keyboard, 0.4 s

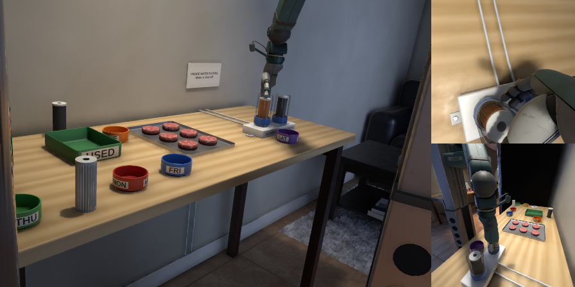R 199 242 1335, -7 79 -60, 9 61 79, 85, tips 15 -3 124, 21 97 125, 4 97 125. Camera 361, 3 30 95, 99 -11 0

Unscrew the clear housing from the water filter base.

> d1 f1 s1 e48
